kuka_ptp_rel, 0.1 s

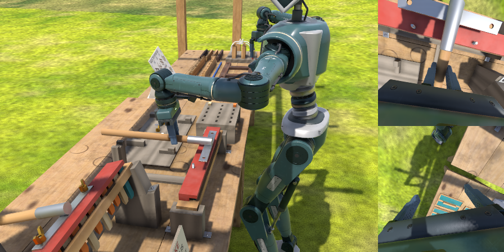R joints 110 98 -91 134 -79 106 -103, 266 -381 266, -1 0 -100, 64 77 -1, 110. L joints 107 99 -108 104 -90 98 -159, 291 521 176, -16 -4 -99, -26 97 0, 23. Torso joints 444. Base. Camera -236 1397 703, 43 -80 -43, -89 -46 -3

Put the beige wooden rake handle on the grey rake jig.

L: PTP_REL {A1 -0.56, A2 -0.37, A3 -0.58, A4 -0.29, A5 -0.08, A6 -1.15, A7 0.03}
L: GRIP(0.2)
